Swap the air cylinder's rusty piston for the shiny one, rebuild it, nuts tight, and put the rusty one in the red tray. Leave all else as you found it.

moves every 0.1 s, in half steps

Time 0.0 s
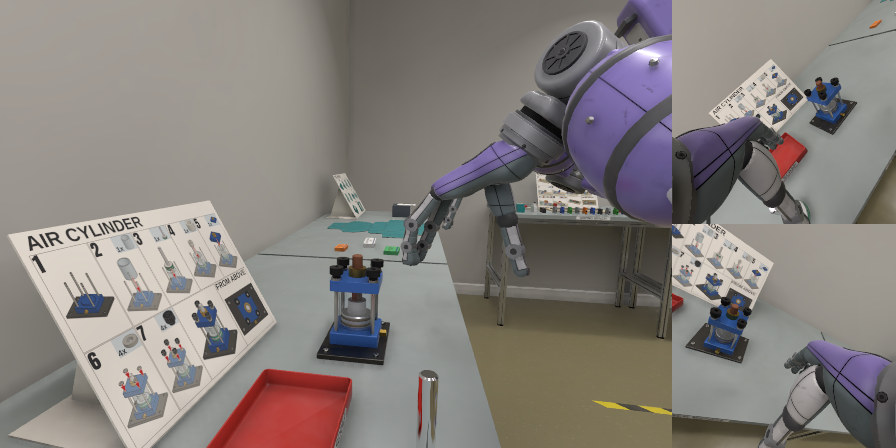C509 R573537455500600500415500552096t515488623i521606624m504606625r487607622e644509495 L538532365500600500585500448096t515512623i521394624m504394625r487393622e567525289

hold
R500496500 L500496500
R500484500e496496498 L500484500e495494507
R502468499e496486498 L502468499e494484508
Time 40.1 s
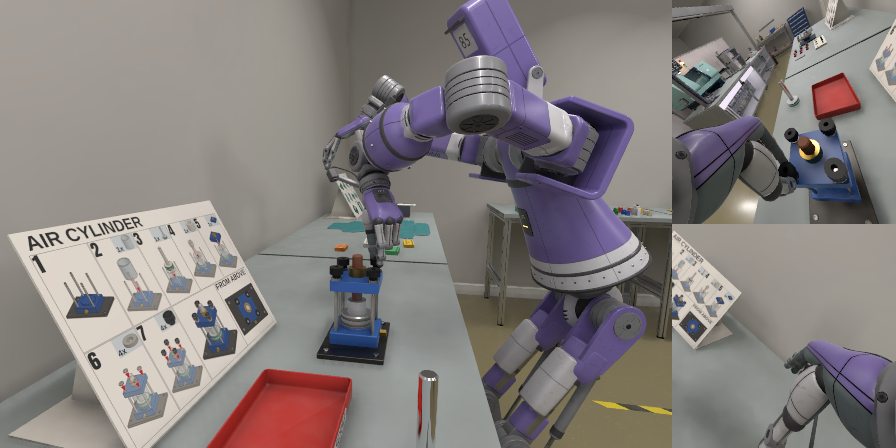C509 R509507528500600500400500503096t515488623i521606624m504606625r487607622e554484595 L521551443500600500474500597010t515470624i515436625m507455563r490457556e554479411

L500492500
L500488500
L500488500e503484503
L500490500e503484503
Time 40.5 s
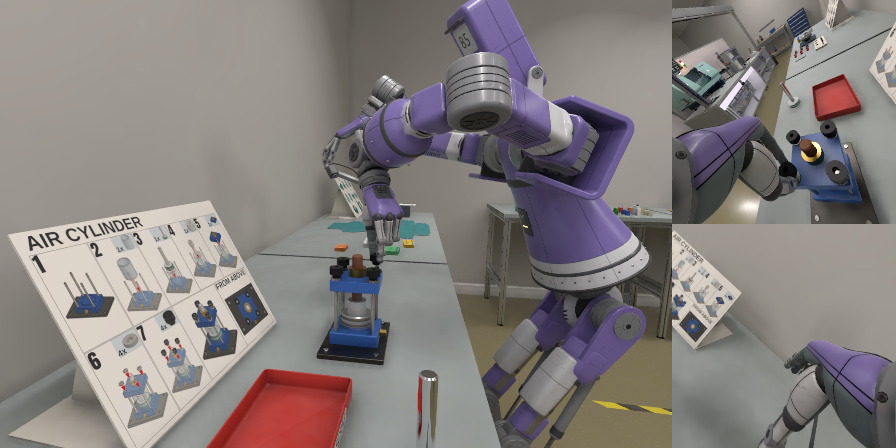C509 R509507527500600500400500503096t515488623i521606624m504606625r487607622e554484595 L521549442500600500475500597010t516470624i515436625m507455563r490457556e555478411

L500490500e501488504
Le503490500
hold
hold
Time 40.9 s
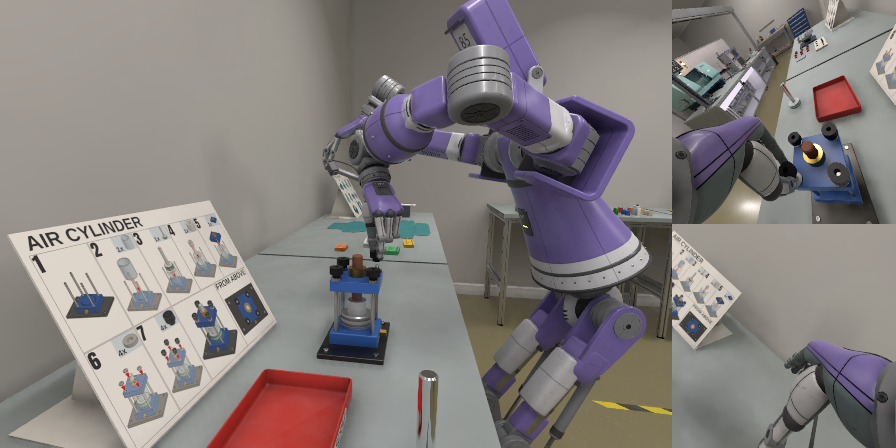C509 R509507528500600500400500503096t515488623i521606624m504606625r487607622e554484595 L521547442500600500475500597010t516470624i515436625m507455563r490457556e555476411

L499486496502512499500
L495474486500526500500
L486476457500546500500
L475484423500564500500
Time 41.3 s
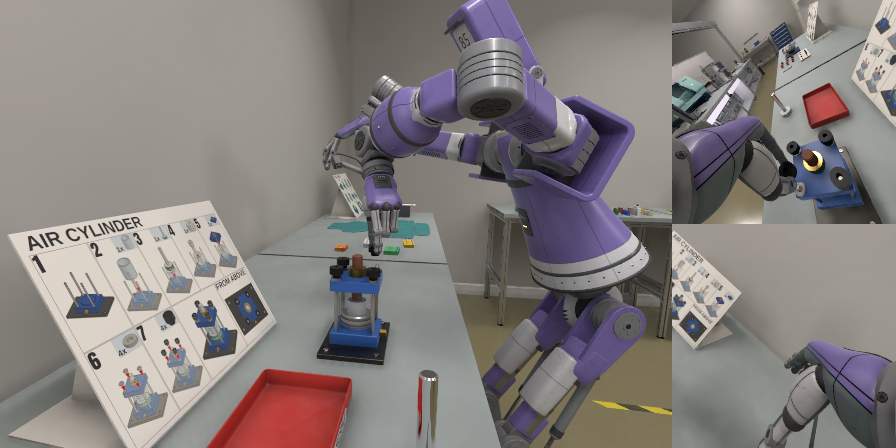C509 R509507528500600500400500503096t515488623i521606624m504606625r487607622e554484595 L519543438500600500495500600010t516470624i515436625m507455563r490457556e560474406

L468490406500572500500
L468496403500578500500
L468512406501590502500e613566411
L469532407501600502500
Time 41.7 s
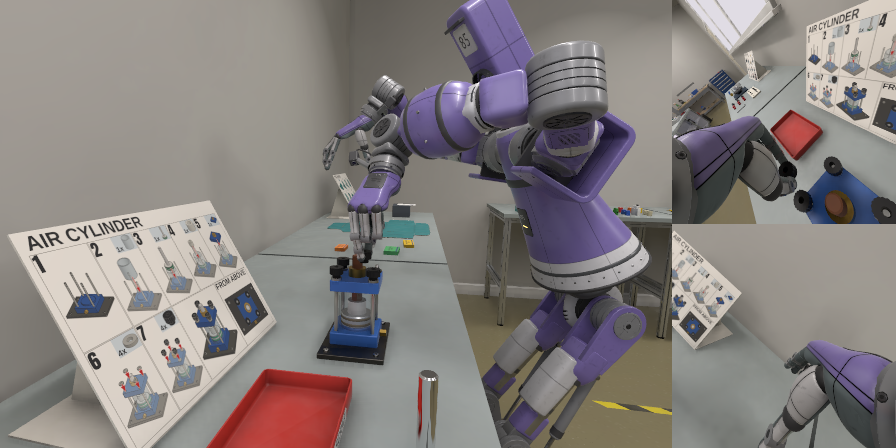C509 R509507528500600500400500503096t515488623i521606624m504606625r487607622e554485595 L512543418501600501553499585010t516470624i515436625m507455563r490457556e580482388

L477560422498604501500
L482582444500606503500
L490598464500602503500
L494602476501592504500
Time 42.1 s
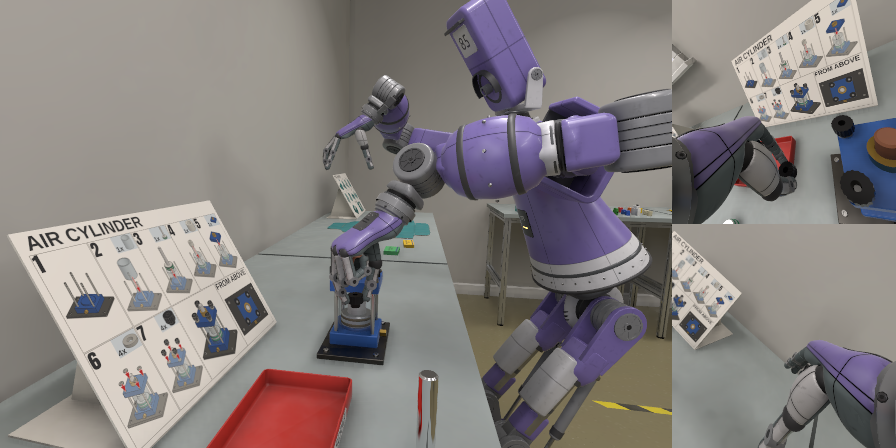C509 R509507527500600500400500503096t515488623i521606624m504606625r487607622e554485595 L508560405502600499597498523010t516470624i515436625m507455563r490457556e598496380

L497592487503576503500t501489497
L499580493503562503500
L497574497501550502500
L499566498500534503500e471514509
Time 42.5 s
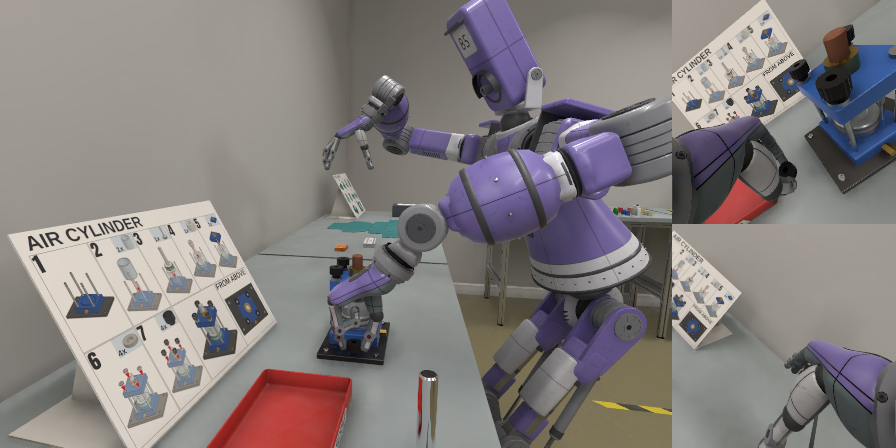C509 R509507527500600500400500503096t515488623i521606624m504606625r487607622e554485595 L507578403501600500596499474010t516470624i515436625m507455563r490457556e595498380

L499554498500522503500e480520507
L502534499501510502500
L500518500500504500500
L500508500
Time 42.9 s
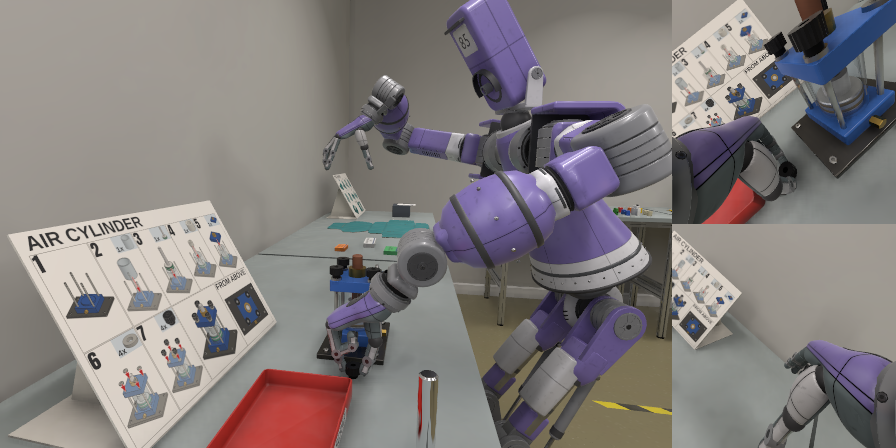C509 R509507527500600500400500503096t515488623i521606624m504606625r487607622e554485595 L507586403500600500593500463010t516470624i515436625m507455563r490457556e592501382

L502502499500500500500
hold
L500502500
Lt500493498i501507498
L500500500500502500500t500498500i500502500
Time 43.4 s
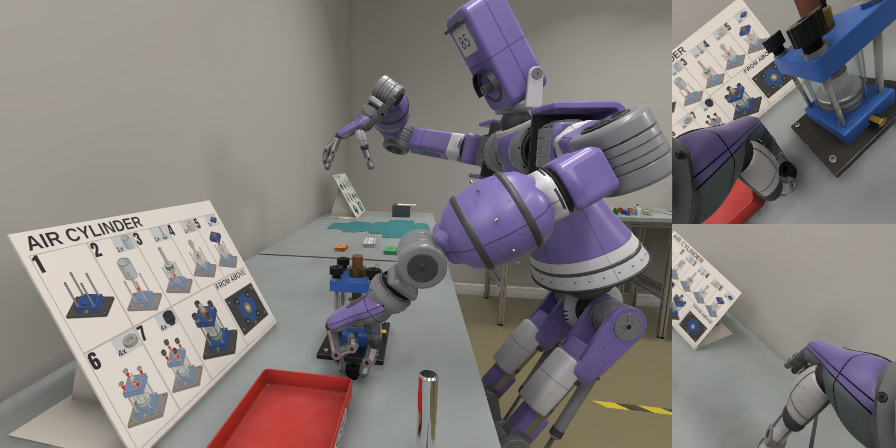C509 R509507527500600500400500503096t515488623i521606624m504606625r487607622e554485595 L507587402500600500593500463010t515470624i515436625m507455563r490457556e592501382

Lt500501500i500499500
L500502500500498500500t500501500i500499500
L500502500500496500500t500502500i500498500
L500500500500500500500t500502500i500498500
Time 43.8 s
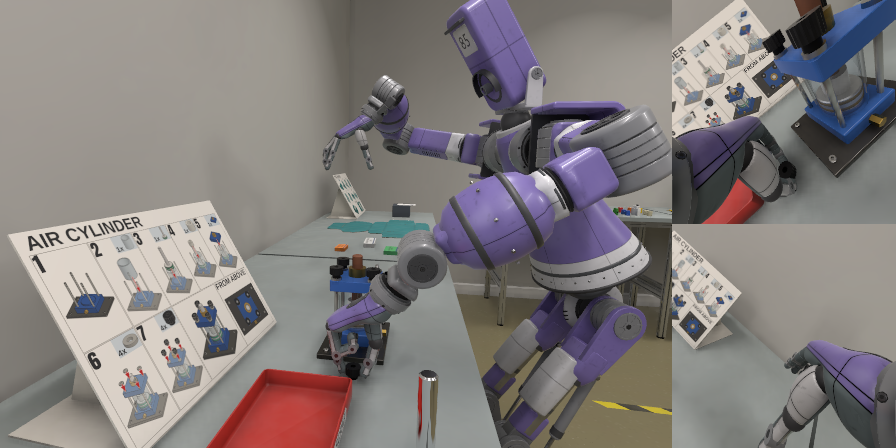C509 R509507528500600500400500503096t515488623i521606624m504606625r487607622e554485595 L507587402500600500593500464013t515472624i515435626m507455563r490457556e592501382

L500496500500504500500t500503500i500497500
L500488500500502500500m500502503r500501504
L500474500500502500500i500498500m500500506r500503506
L500458500500512500500m500500506r500503507
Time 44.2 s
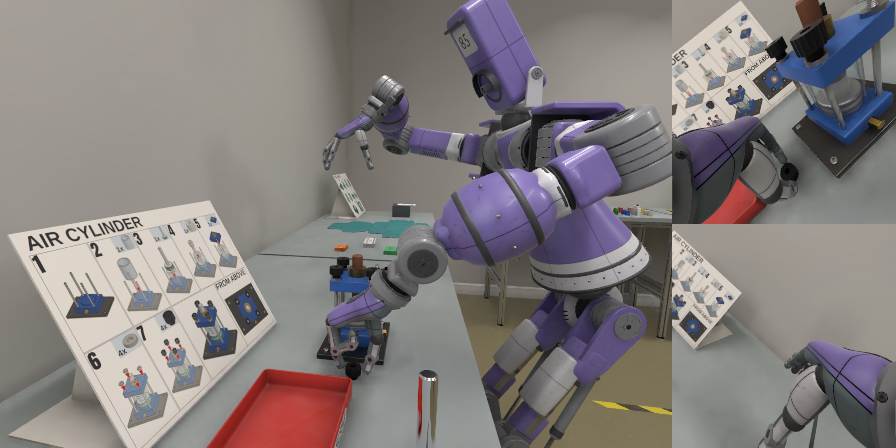C509 R509507527500600500400500503096t515488623i521606624m504606625r487607622e554485595 L507585402500600500593500463016t515475624i515431626m507456565r490458558e593500381

L500446500500530500500m500500503r500501505
L499442498499554498500m500500502r500500504
L499438498500572497500m500500502
L498434504502584499500
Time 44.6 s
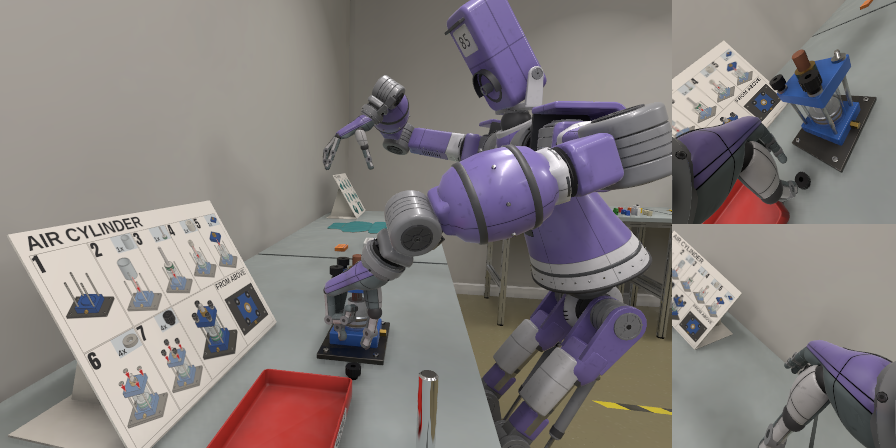C509 R509507527500600500400500503096t515488623i521606624m504606625r487607622e554485595 L508572402500600499573499432017t515475624i515430626m507456570r490460565e592499381

L501424507503600500500m499500502
L504424510502608499500m499500502
L505430517499608498500m500500502
L508436527499608498500m500500502
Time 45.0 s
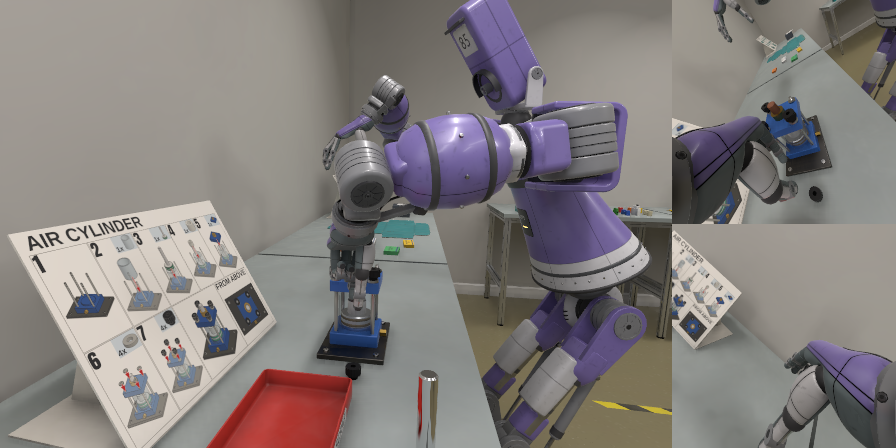C509 R509507527500600500400500503096t515488623i521606624m504606625r487607622e554485595 L508557404499600500514500401017t515475624i515430626m506456572r490460566e577498388

L513444536499608498500e426478552
L520456547497608497500e434474550
L526468560497608497500e451482541
L528482568497606497500e464486535
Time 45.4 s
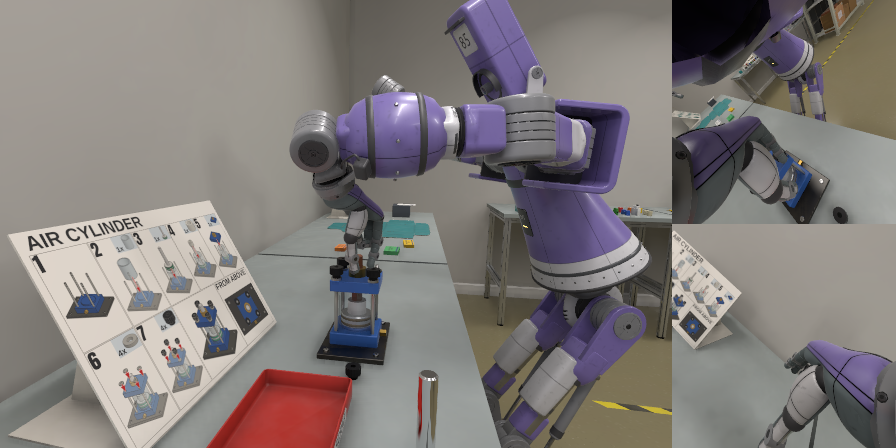C509 R509507528500600500400500503096t515488623i521606624m504606625r487607622e554485595 L512545415499600501430500429017t515475624i515430626m506456574r490460566e564493397

L528488571499608498500e468476533
L523504554499590498500e476478527
L514528528499562498500e482496519
L504538507499534498500
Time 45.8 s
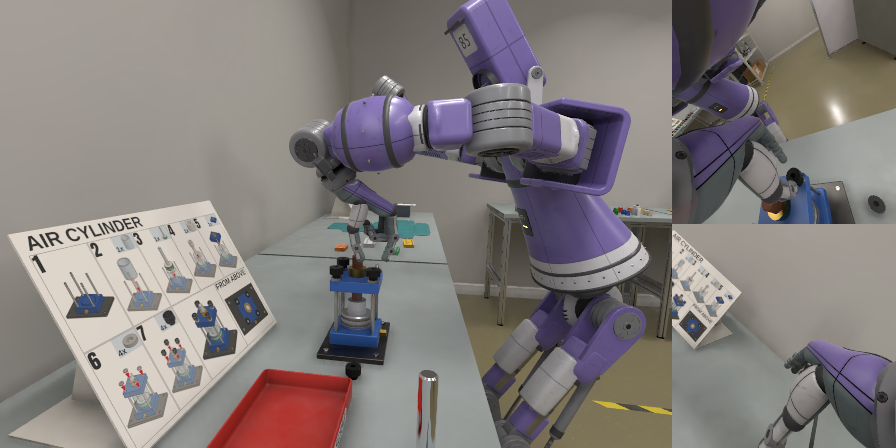C509 R509507528500600500400500503096t515488623i521606624m504606625r487607622e554485595 L517546426500600500401500487017t515475624i515430626m506456574r490460566e559490402

L500538500499514498500
L500526500
hold
hold
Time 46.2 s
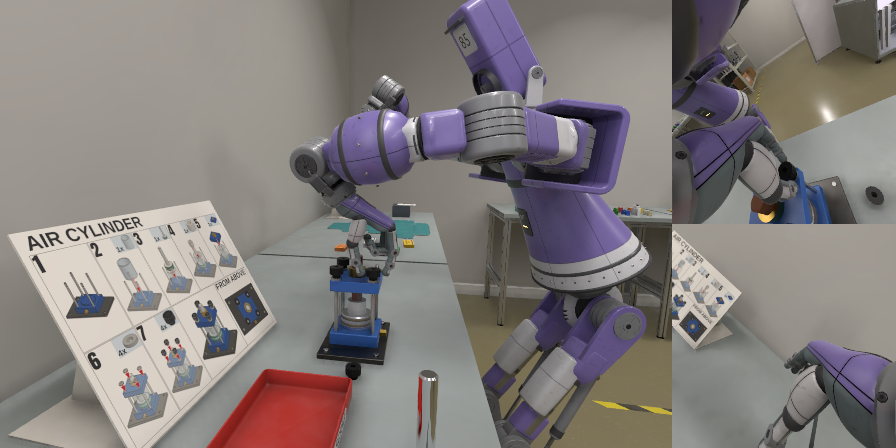C509 R509507528500600500400500503096t515488623i521606624m504606625r487607622e554484595 L517552426500600500400500493017t515475624i515430626m506456574r490460566e558492403

L500500500
hold
Lt500495500i500506500
hold
Lt500495500i500506500
Lt500496500
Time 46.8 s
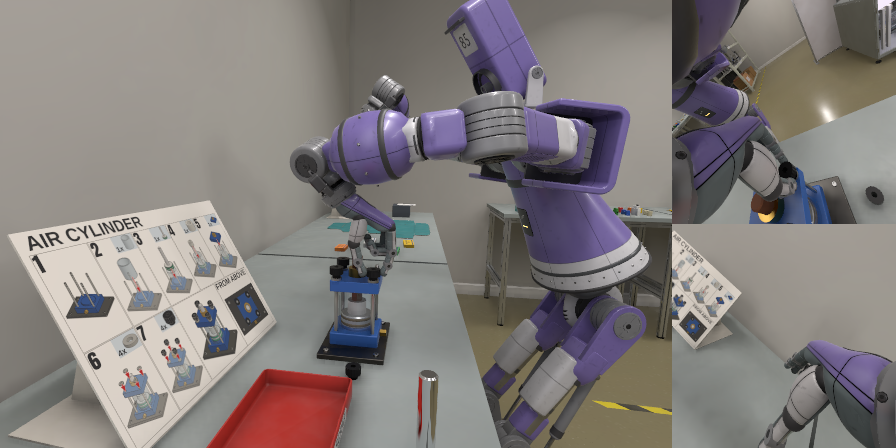C509 R509507528500600500400500503096t515488623i521606624m504606625r487607622e554484595 L517552426500600500400500493011t515471625i515435626m506456574r490460566e558492403

Lt500497499i500506498
Lt501490497i502512496m500500498r500499498
Lt501484495i503518494m500500497r500500497
Lt501483494i503519493m500500497r500500497
L499500498500488500500t501482494m500500497r500500497
L499498498500468500500m500500497r500500497
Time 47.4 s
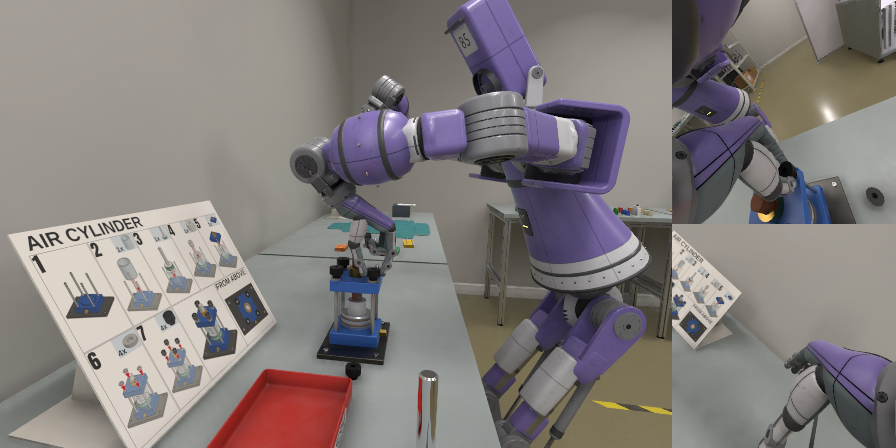C509 R509507528500600500400500503096t515488623i521606624m504606625r487607622e554484595 L517552426500600500401500489008t515469624i515437625m506456570r490460562e558493403

L500498500501440502500t502483495m500500497r500500497
L498500501501412502500i503519494m500500497r500499497e536502465
L498500501500394500500
L500498500500388500500m500500497r500499498
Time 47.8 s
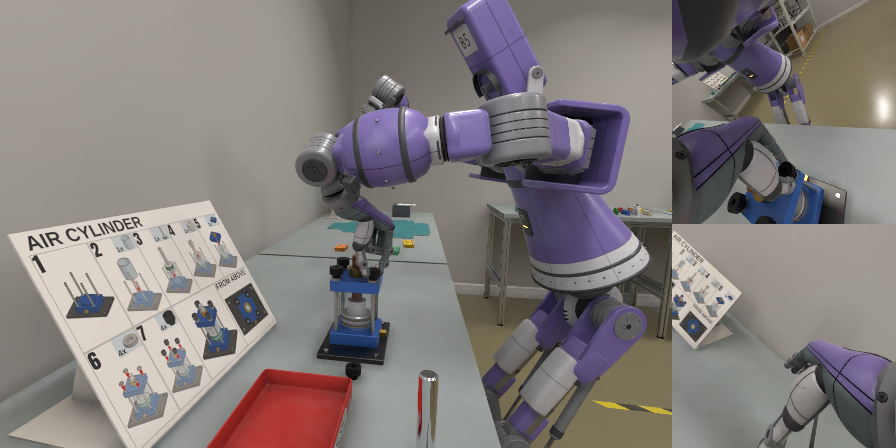C509 R509507527500600500400500503096t515488623i521606624m504606625r487607622e554485595 L517552426500600499425500434008t514469624i515437625m506456567r490459558e565494396

L499500498501390502500e576500444
L499500498501390502500m500500497r500499498
L500500500501388502500
L500500500501390502500
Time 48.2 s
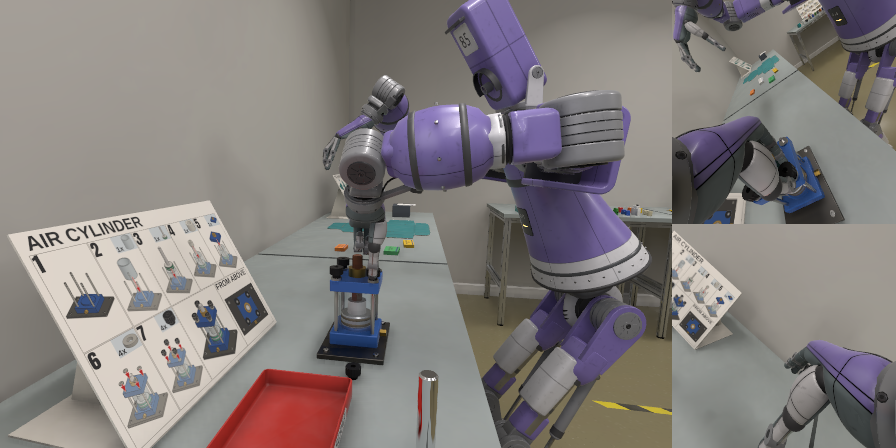C509 R509507528500600500400500503096t515488623i521606624m504606625r487607622e554484596 L517552426500600499500499400008t514470624i515437625m506456563r490458556e583494385

L499500498501394502500
L499500498501398502500
L500500500501408502500
L500500500500414503500
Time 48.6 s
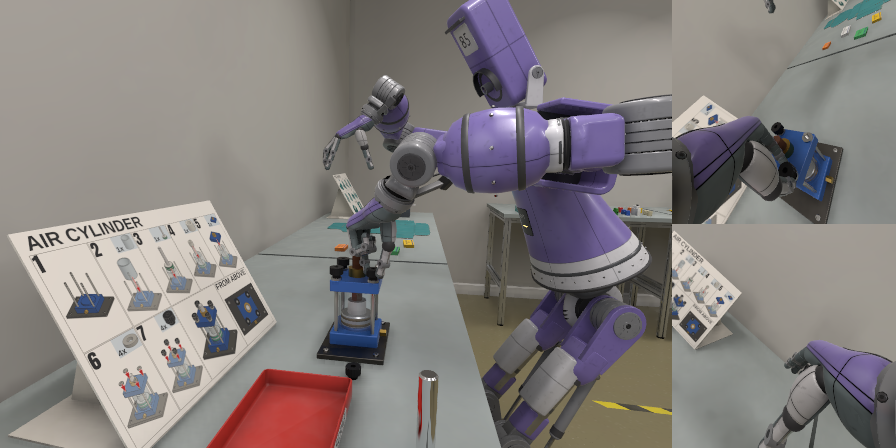C509 R509507528500600500400500503096t515488623i521606624m504606625r487607622e554484596 L517552426501600500563499422008t514470624i515437625m506456563r490458556e600496379

L500500500498418501500
L500500500500418500500
L500500500501416502500
L500500500501414502500t504482494i503518494m500499500r500499500
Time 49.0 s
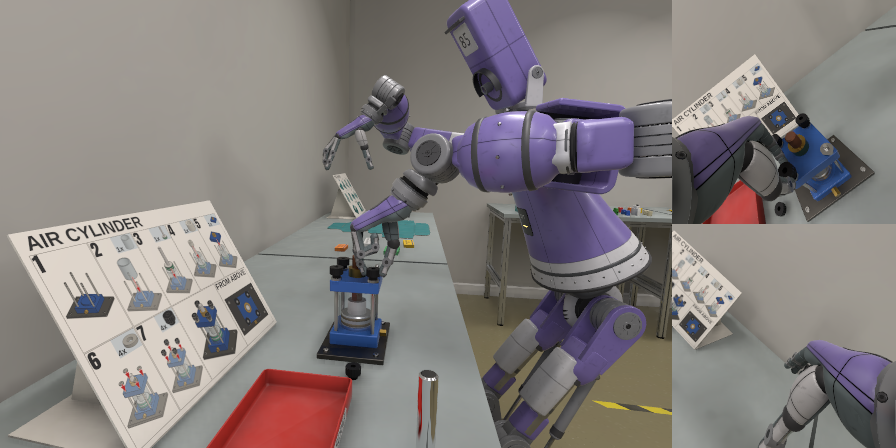C509 R509507528500600500400500503096t515488623i521606624m504606625r487607622e554484595 L517552426500600500598500482008t514470624i515437625m506456563r490458556e603497379

L500500500500404500500e450490510
L500500500499394498500
L498500501499390498500e400478532
L498500501500390500500
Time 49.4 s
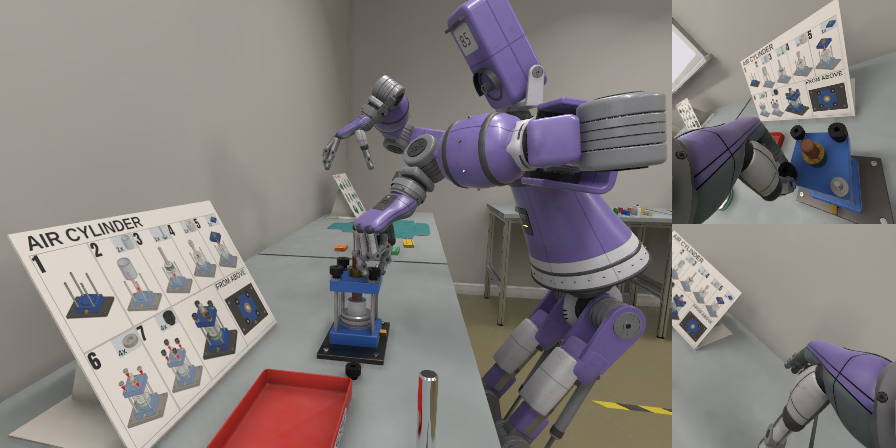C509 R509507527500600500400500503096t515488623i521606624m504606625r487607622e554484595 L517552426500600501583499556009t514470624i515437626m506455563r490457556e588494383

L500500500499388498500
L500500500499386498500e401488557
L498500501497388497500e414478560
L500500503499388496500e425462563
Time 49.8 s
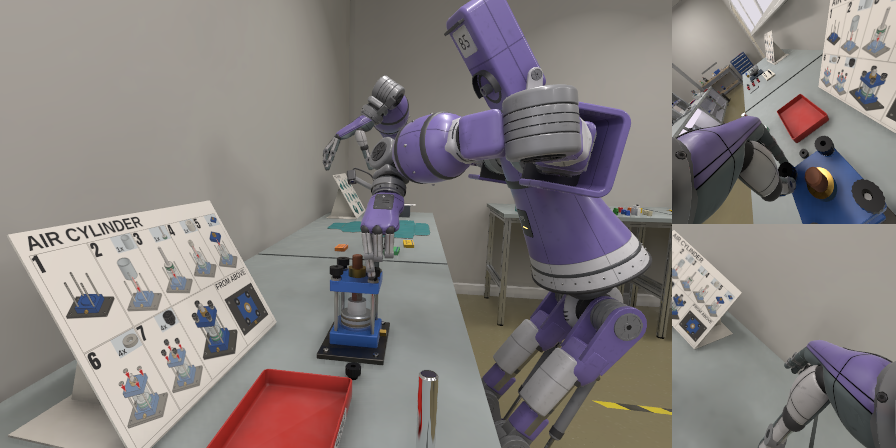C509 R509507528500600500400500503096t515488623i521606624m504606625r487607622e554485595 L517552426499600501525499597009t514470624i515438626m506455563r490457556e568491394

L500500503500406497500e447458552
L498500501499434498500e466466538
L498498501499462498500
hold
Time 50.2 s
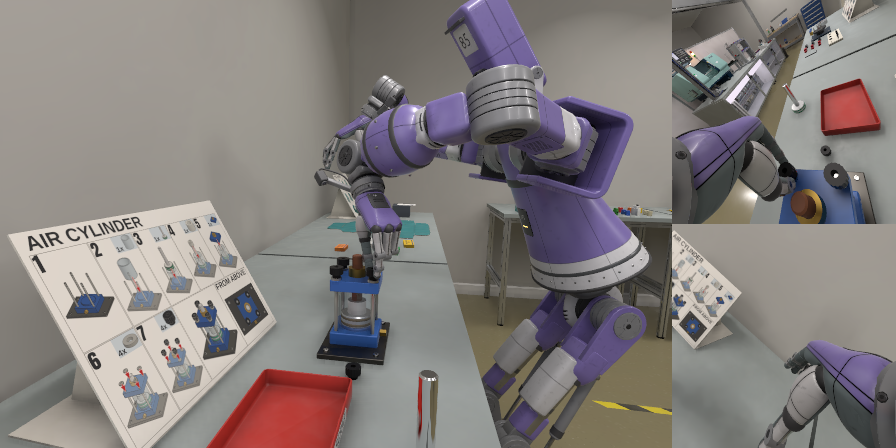C509 R509507528500600500400500503096t515488623i521606624m504606625r487607622e554484595 L517552426499600500464500593009t514470624i515437626m506455563r490457556e560484402

hold
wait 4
Lt503489497i501511497
L498500501502506499500t500498500i500502500
L500498500502524499500t500501500i500499500
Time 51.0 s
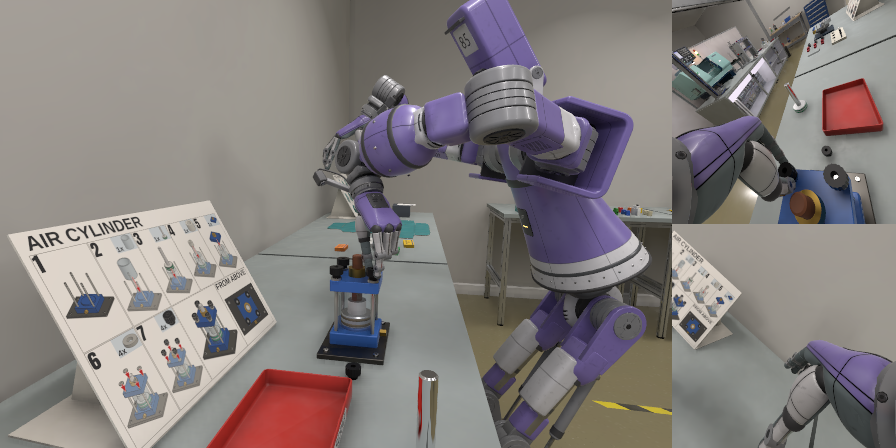C509 R509507528500600500400500503096t515488623i521606624m504606625r487607622e554484595 L517552426500600499463500593010t514470624i515436626m506455563r490457556e560484402

L500496500502544499500t500502500i500499500e515490484
L500494500502572499500i500499499
L500492500500598500500t500502500i500498500e552490457
L503494500500610500500t500504500i500496500m500501503r500501503e569498448
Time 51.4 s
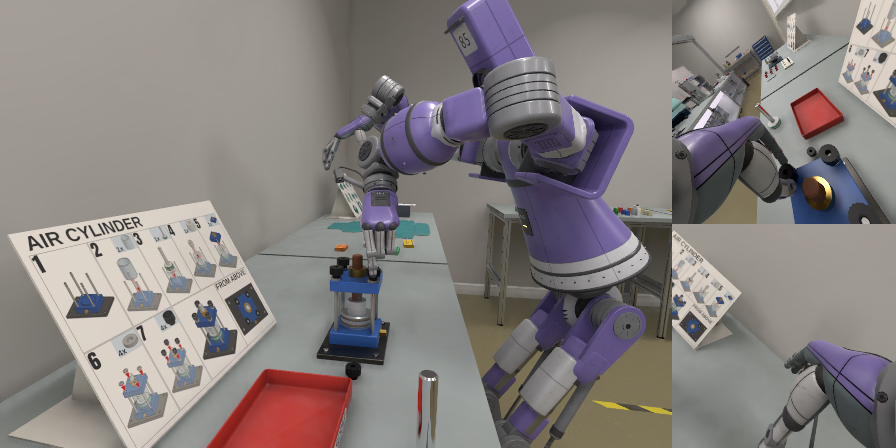C509 R509507528500600500400500503096t515488623i521606624m504606625r487607622e554484596 L517551426500600500516500599014t514473624i515434626m506455563r490457556e567482396

L503498500500610500500t501504500i500496500r500502506
L501500502503608500500t501501500i500498499m500501507r500503507
L500500500503608500500m500500505r500502506
L500500500501608502500m500500503
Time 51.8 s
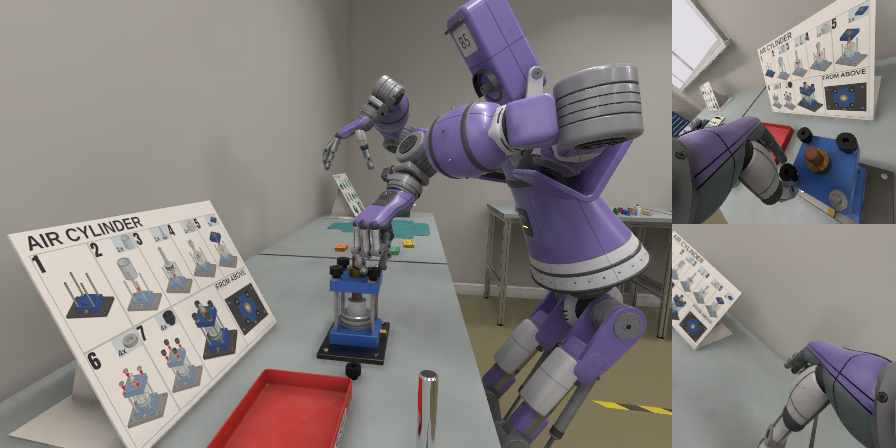C509 R509507527500600500400500503096t515488623i521606624m504606625r487607622e554485595 L517550426501600500584499554017t515476624i515430625m506456570r490460563e587488383

L500500500501606502500m500500502r500500502
L500500497501600502500m500500502
L499500496501590502500m500500502r500500501
L499498498503584500500m500500502
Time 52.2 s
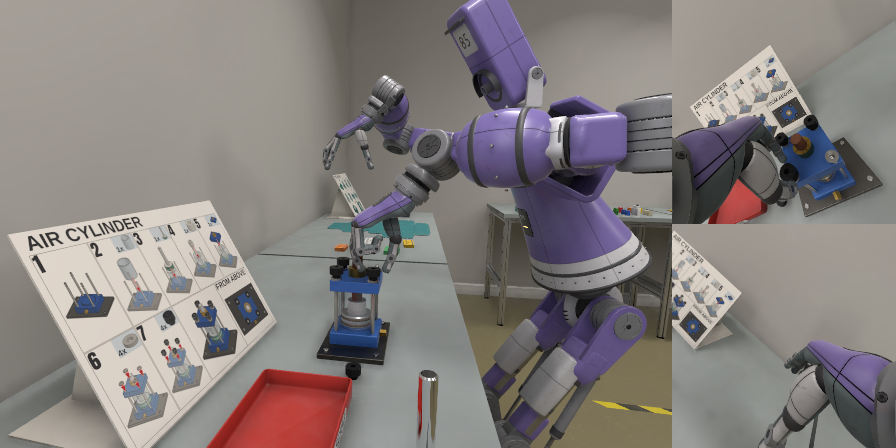C509 R509507527500600500400500503096t515488623i521606624m504606625r487607622e554485595 L517550426500600499600499491017t515475624i515430625m507456571r490460565e603496379

L499500498503582500500m500500502
L499500498503582500500m500500502
L499500498502584499500
L497498500500586500500
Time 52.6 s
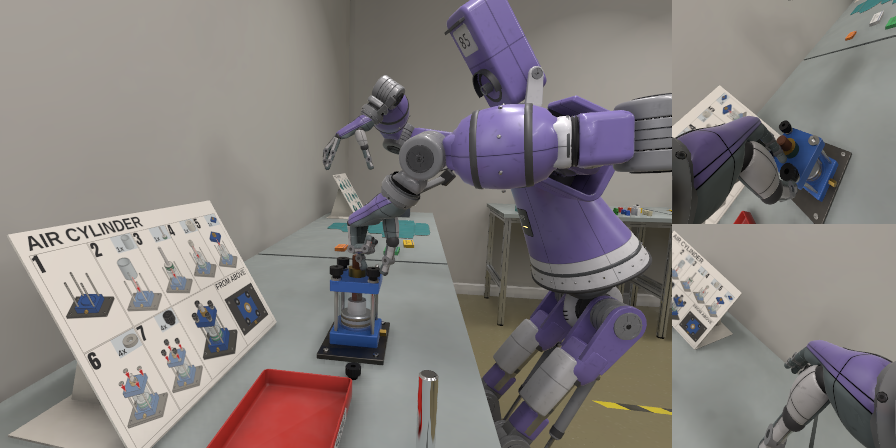C509 R509507527500600500400500503096t515488623i521606624m504606625r487607622e554485595 L517550426500600500575500434017t515475624i515430625m507457574r490460566e600495379

L497500500500590500500
L500500500500600500500
L500500500500608500500e411482535
L498500501500612500500
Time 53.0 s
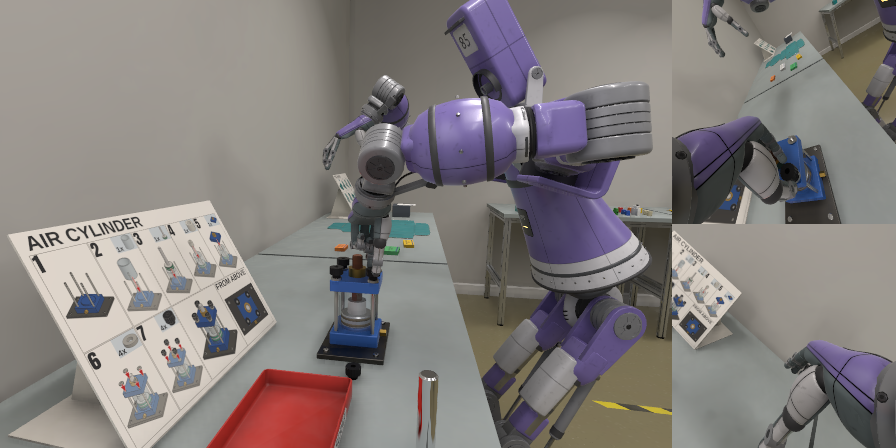C509 R509507527500600500400500503096t515488623i521606624m504606625r487607622e554484595 L517550426500600500513500401017t515475624i515430625m507457574r490460566e584492384

L498500501499614498500e404488555
L500502500499610498500
L500502500499612498500e421488562
L500506500497610500500
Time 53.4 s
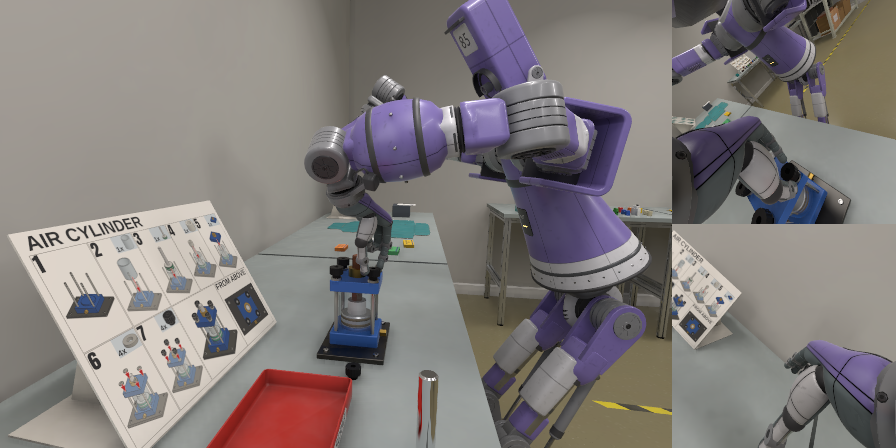C509 R509507527500600500400500503096t515488623i521606624m504606625r487607622e554484595 L517550426500600501426501432017t515475624i515430625m507457574r490460566e565490396

L500506500497606500500e449486551
L502508499496584498500
L500504497497558500500
L500502497497528500500
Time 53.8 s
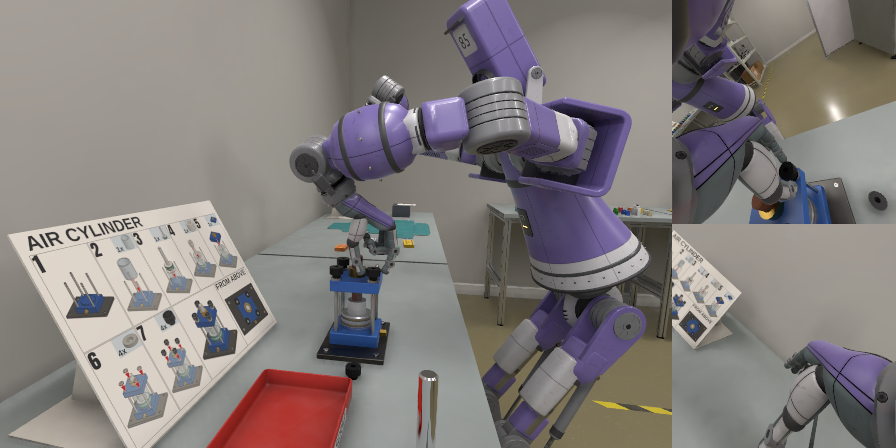C509 R509507528500600500400500503096t515488623i521606624m504606625r487607622e554485595 L517552426500600501401500489017t515475624i515430625m507457574r490460566e558488404

L500502500497510500500
L500500500
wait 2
Li500499500
Lt500495500i500505500
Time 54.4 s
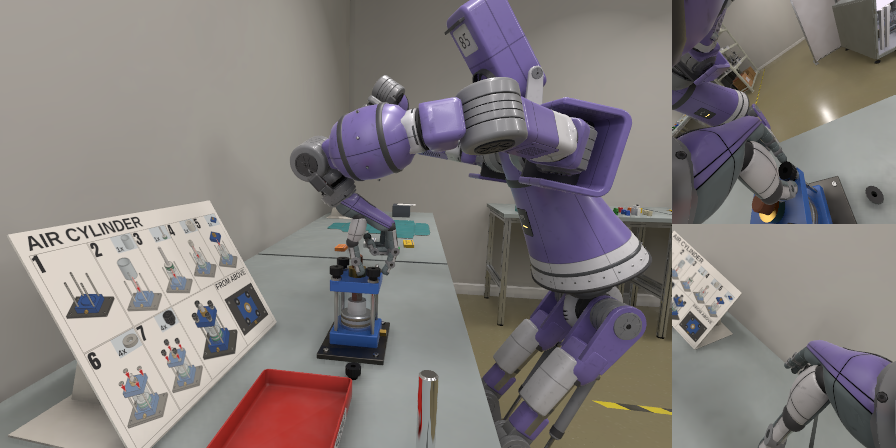C509 R509507527500600500400500503096t515488623i521606624m504606625r487607622e554485595 L517552426500600500400500494017t515475624i515430625m507457574r490460566e557488404

Li500510500
Lt500496500i500506500
Lt501500500i500501500
Lt501496499i501504499
Lt501491498i502508498m500500497r500500497
Lt501489497i502512497
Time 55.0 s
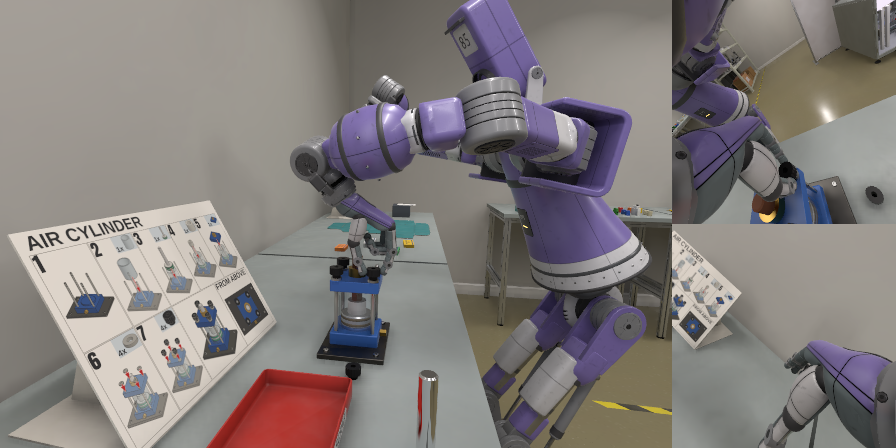C509 R509507528500600500400500503096t515488623i521606624m504606625r487607622e554485595 L517552426500600500400500494010t515471624i515435626m507456573r490460565e557488404

Lm500500497r500500497
L500500500500486500500t500491498i501510497m500500497r500500497
L500500500500464500500t500495499i501507498m500500497r500500497
L500500500500436500500t500496499i500505499m500500497r500500497e520500480
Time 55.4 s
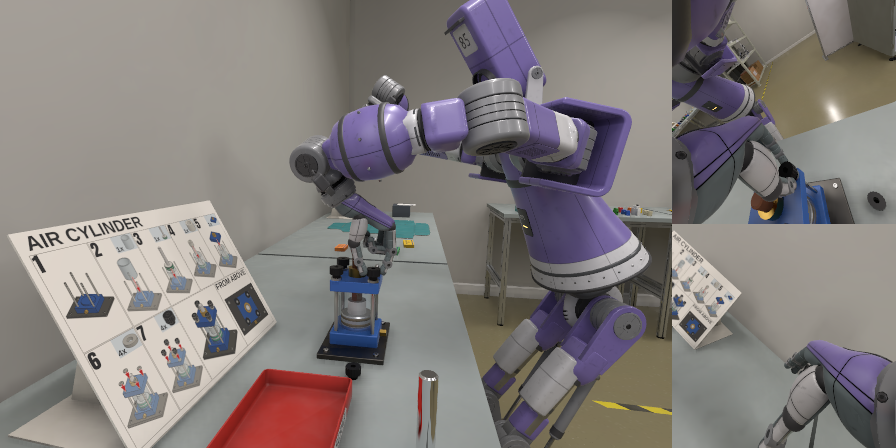C509 R509507528500600500400500503096t515488623i521606624m504606625r487607622e554485595 L517552426500600500402500481010t514471624i516436625m507456569r490460561e558489403

L500500500501408502500t501495499m500500497r500499498
L499500498501392502500t502494499i500505499
L500500497500390500500i501506498r500498499e567506443
L502500499500388500500t502493498i501508498m500499498
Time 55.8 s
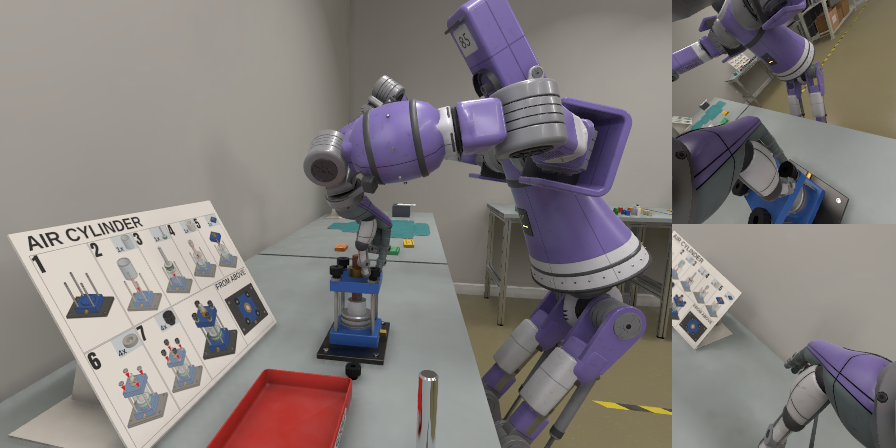C509 R509507527500600500400500503096t515488623i521606624m504606625r487607622e554485595 L517552426500600499442499419009t514470624i515436625m507456566r490459558e569490394

L500500500501388502500t502492498i501509497r500499498e587506442
L500500500501388502500t503490497i501510497m500499498
L502500499501388502500t503489497m500500498
L502500499501394502500
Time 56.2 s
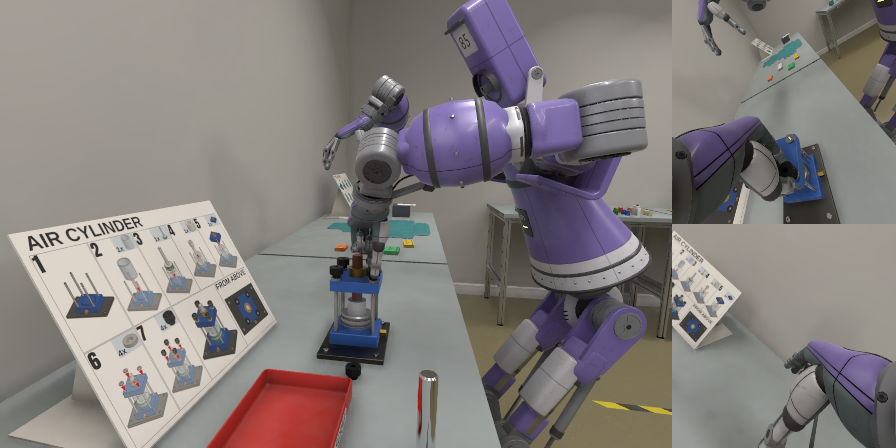C509 R509507528500600500400500503096t515488623i521606624m504606625r487607622e554485595 L517552426501600499522499402009t515470624i515436625m507455564r490458557e588492383

L500500500501404502500r499499499
L501500502501408502500
L501500502501414502500
L501500502500416503500
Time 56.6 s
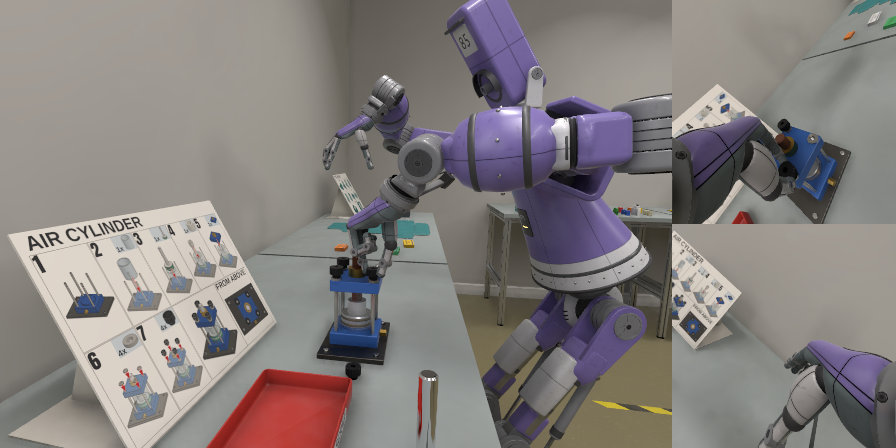C509 R509507527500600500400500503096t515488623i521606624m504606625r487607622e554485595 L517552426501600500579499439009t515469624i515436625m507455563r489457556e602496379

L500500503498416501500
L500500503500416500500
L498500501500414500500
L498500501498410501500e450480510
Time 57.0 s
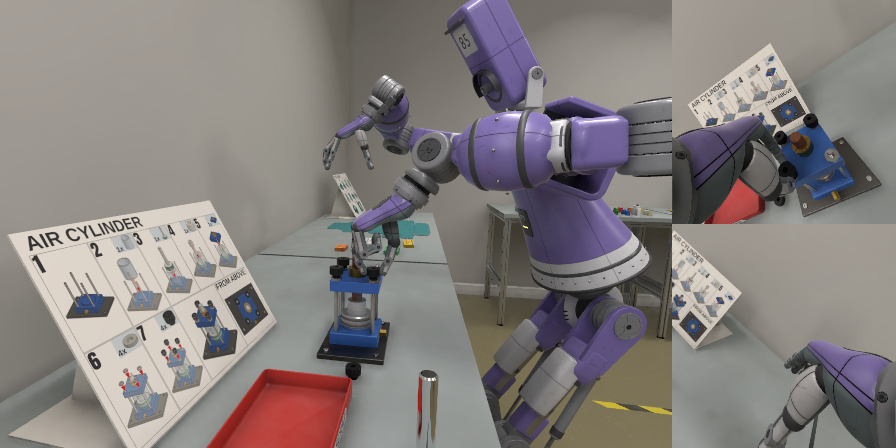C509 R509507527500600500400500503096t515488623i521606624m504606625r487607622e554485595 L517552426501600501600499499009t514470624i515436625m507455563r489457556e601496379

L498500501498400501500
L498500501497394500500
L498500501497388500500e388464545
L498500501497388500500
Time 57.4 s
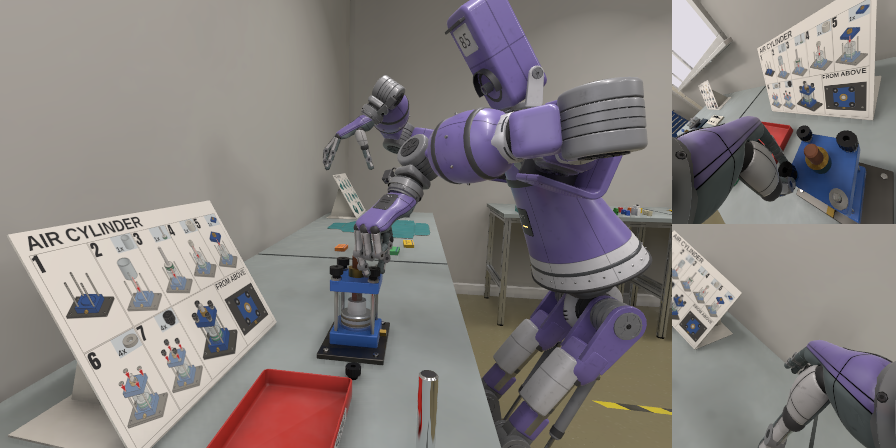C509 R509507527500600500400500503096t515488623i521606624m504606625r487607622e554485595 L517552426500600501571499571009t514470624i515436625m507455563r489457556e583490385

L498500501496390498500e403474559
L497500500497388497500
L497500500499388498500e430488556
L498500501499408498500e449482548
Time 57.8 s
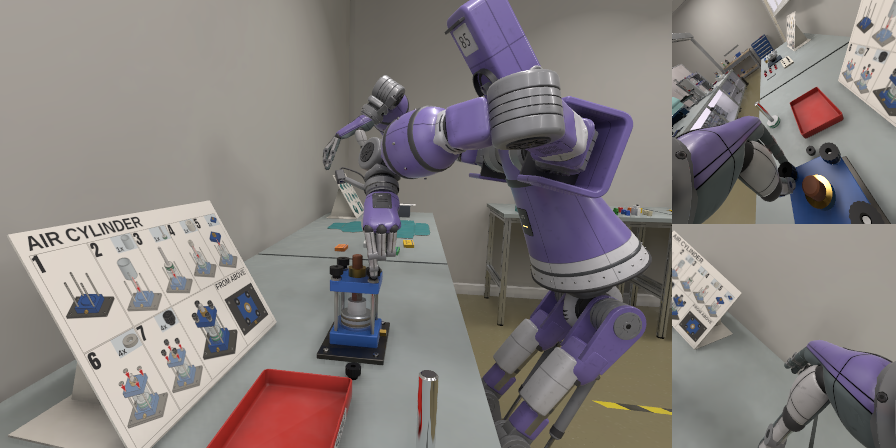C509 R509507528500600500400500503096t515488623i521606624m504606625r487607622e554485595 L517552426499600501495499600009t514470624i515437625m507455563r489457556e565486397

L498498501497432497500e465480536
L498500501499458498500
hold
hold
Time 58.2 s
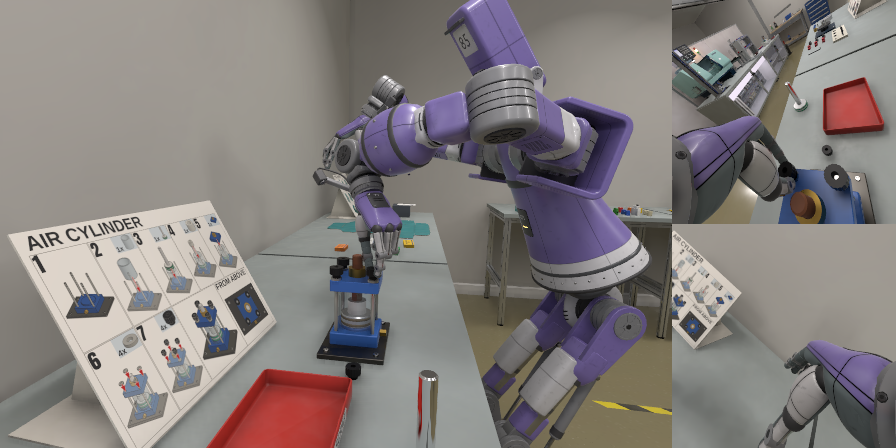C509 R509507528500600500400500503096t515488623i521606624m504606625r487607622e554485595 L517552426500600500461500592009t514470624i515436625m507455563r489457556e560484402

Lt505490497
Lt504491498i501509498
Lt502496499i501504499
L499500498500504500500t499500500i500500499
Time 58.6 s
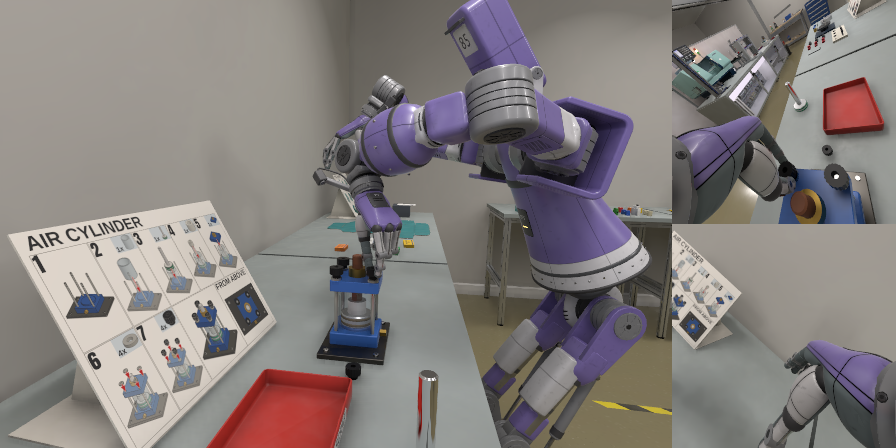C509 R509507528500600500400500503096t515488623i521606624m504606625r487607622e554485595 L517552426500600500462500592009t514470624i515436625m507455563r489457556e560484402

L499498498500518500500t499501500i500499500
L500496500499536498500t500502500i500499500
L500494500499564498500t500502500i500498500e527490476
L500492500500592500500t500502500i500498500
